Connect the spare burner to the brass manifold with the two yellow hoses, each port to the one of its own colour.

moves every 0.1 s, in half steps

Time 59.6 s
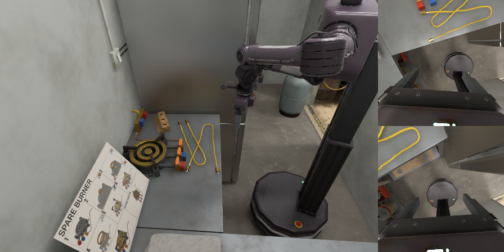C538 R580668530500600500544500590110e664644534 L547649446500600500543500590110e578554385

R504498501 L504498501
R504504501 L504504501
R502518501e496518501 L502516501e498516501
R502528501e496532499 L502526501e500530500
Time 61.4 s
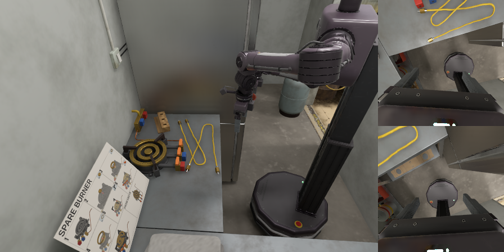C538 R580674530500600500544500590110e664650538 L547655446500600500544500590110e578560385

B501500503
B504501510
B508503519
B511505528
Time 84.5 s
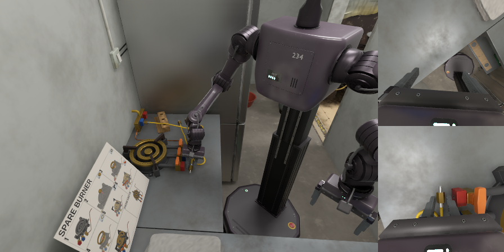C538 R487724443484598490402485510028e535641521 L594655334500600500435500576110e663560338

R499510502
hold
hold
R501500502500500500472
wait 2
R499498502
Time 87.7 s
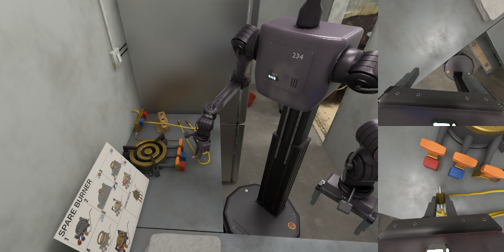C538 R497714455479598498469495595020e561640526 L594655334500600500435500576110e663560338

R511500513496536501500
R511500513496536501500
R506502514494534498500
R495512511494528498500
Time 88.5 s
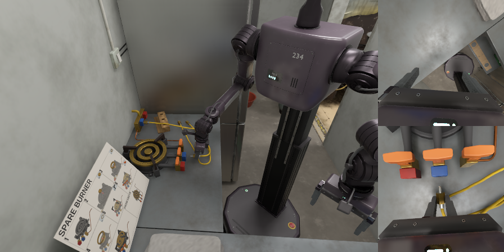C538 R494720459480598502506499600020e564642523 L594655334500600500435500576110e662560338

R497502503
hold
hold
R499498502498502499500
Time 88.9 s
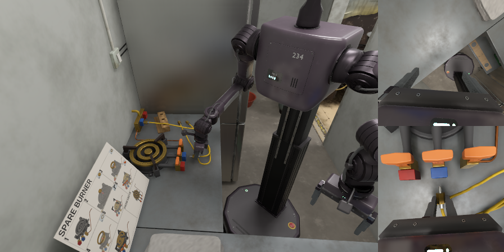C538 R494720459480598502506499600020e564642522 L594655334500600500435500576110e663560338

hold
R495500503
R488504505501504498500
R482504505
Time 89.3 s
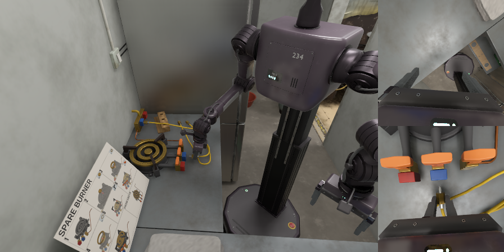C538 R492721459480598502508500600020e564643520 L594655334500600500435500576110e662560338

R482502503
R482500503500502500500
R484500504
R480498505
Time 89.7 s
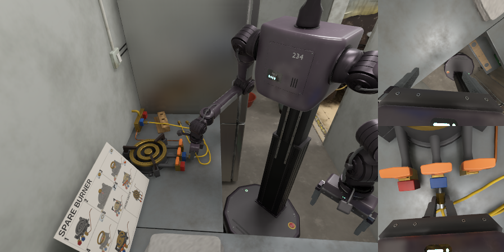C538 R488721460481598502509500600020e563644518 L594655334500600500435500576110e663560338

R470498504
R459498505
R455498506
R452498507
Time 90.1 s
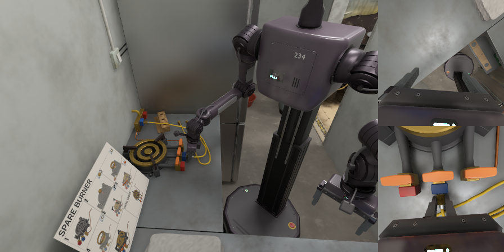C538 R485721460484599503508499600018e562646512 L595655334500600500435500576110e662560338

hold
hold
hold
hold
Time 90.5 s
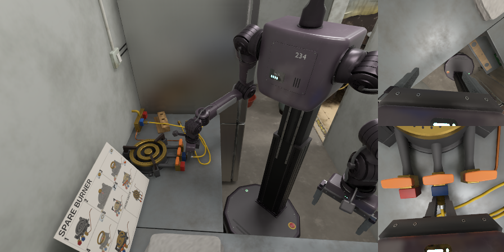C538 R484721460484599502508499600018e562647511 L595654334500600500435500576110e662559338

R463498506
hold
R469498506
R480498505
R491498504
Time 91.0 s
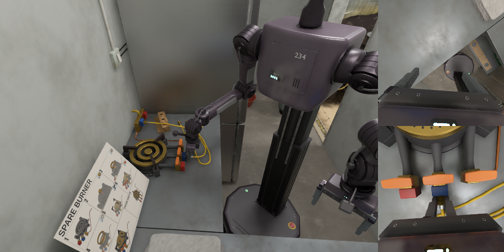C538 R484721460484599502508499600018e562647511 L594655334500600500435500576110e662559338

R501498502
R503498503
R503498503
hold
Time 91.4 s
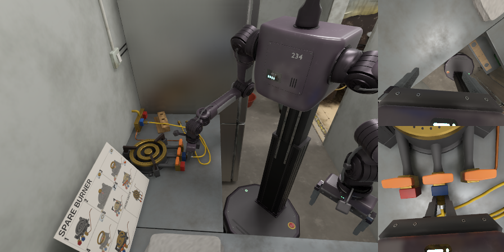C538 R484721460482598502509500600018e563646514 L593655334500600500435500576110e662560338

hold
hold
R505498504499500502520
hold
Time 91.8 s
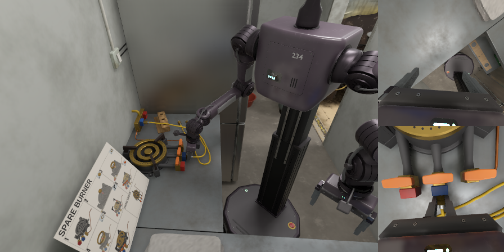C538 R484721460482598502509500600018e563645514 L594655334500600500435500576110e663560338

hold
hold
hold
hold
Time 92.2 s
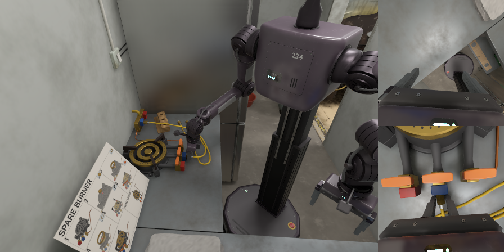C538 R485721460482598502509500600032e563645515 L594655334500600500435500576110e663560338

hold
hold
R499492502
R502478501
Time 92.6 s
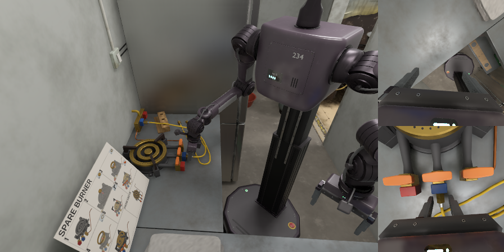C538 R485719460481598502509500600038e563645515 L594655334500600500435500576110e663560338

R504458507500504500506
R504440522501508502500
R500432544503516503500
R489432568505526505500
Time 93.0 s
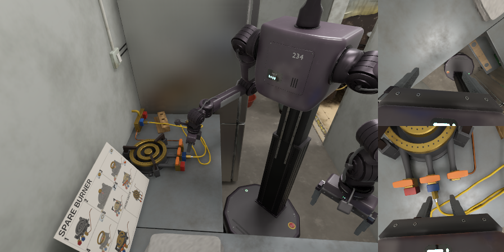C538 R485706466479598505518499598044e569644515 L594655334500600500435500576110e663560338

R480440584505532505500
R477448589505534505500
R476458591506534508500
R478472593506536508500
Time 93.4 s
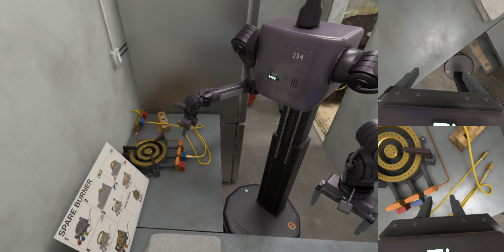C538 R480696486477596515543497590044e576643514 L594655334500600500435500576110e662560338

R478484593506536508500
R478492592506536508500
R478500592506534508500
R480508592506534508500
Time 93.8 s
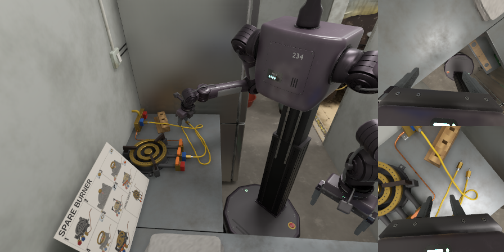C538 R476695506477594525566496575044e576642515 L594655334500600500435500576110e662560338

R480516592506536508500
R478524593506536508500
R478536592506534508500
R481548590506534508500e469496529
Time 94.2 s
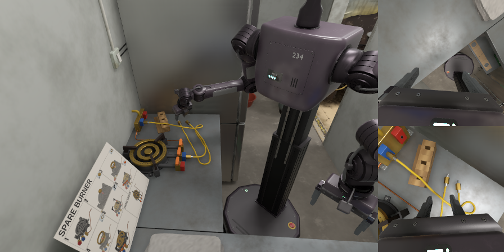C538 R471702526480591535584498554044e572642518 L594655334500600500435500576110e662560338

R485552583507532506500e466496526
R486550571505528505500e469500514
R489540553503522505500
R494528536503514503500
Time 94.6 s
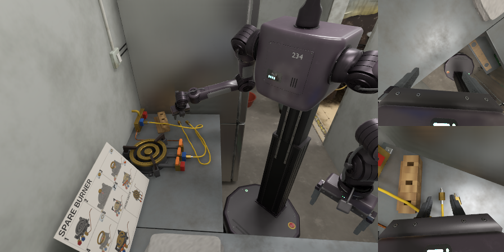C538 R468712540484590542593499536044e565642521 L594654334500600500435500576110e662560338

R498516520501506502500
R500506508501502502500
R501500502
R502498501500500500500
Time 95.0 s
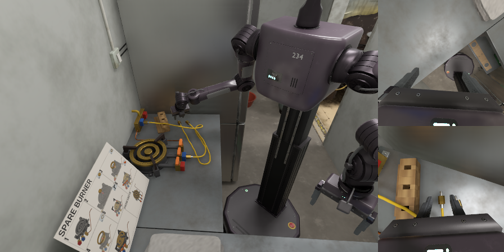C538 R468713542484589543594500534044e564642522 L594655334500600500435500576110e662560338

hold
R502508501
R502520499
R501532496498502499500
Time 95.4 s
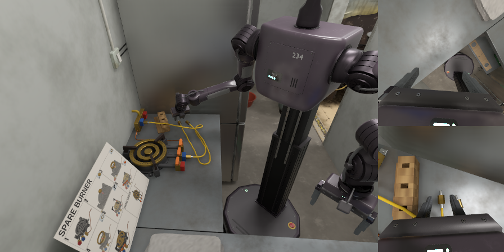C538 R468716542485589543594500534044e564642522 L594655334500600500435500576110e662560338

R503540497
R502538499500502500500
R502532499
R502522501
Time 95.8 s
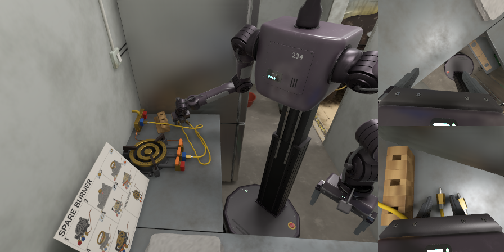C538 R468724541486589543594500533044e561643521 L594655334500600500435500576110e662560338

hold
hold
R500498500500500500460
R502500501500500500460
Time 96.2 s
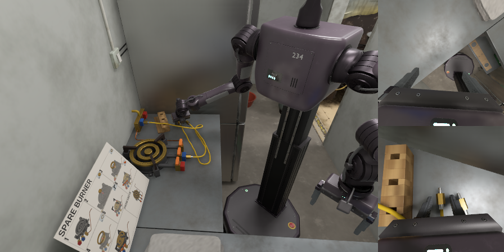C538 R468725541486589543594500533043e561643521 L594655334500600500435500576110e662560338

R500500500500500500460
R501500502500500500463
R501498502
hold
hold
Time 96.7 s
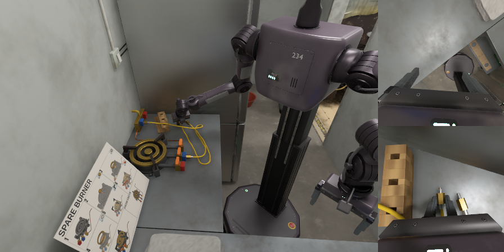C538 R468725541486589543594500533020e561643521 L594655334500600500435500576110e662560338

hold
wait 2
R500484500
R498466501
R489448503
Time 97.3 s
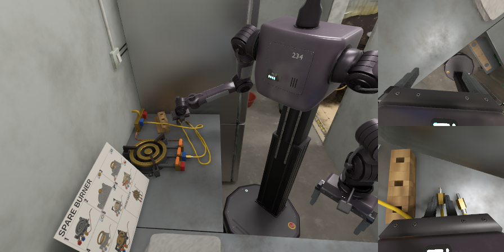C538 R468720541485589543594500533020e562643521 L594655334500600500435500576110e662560338

R474436503500498500500
R445440505500494500500
R416452509500490500500
R405462513498482499500
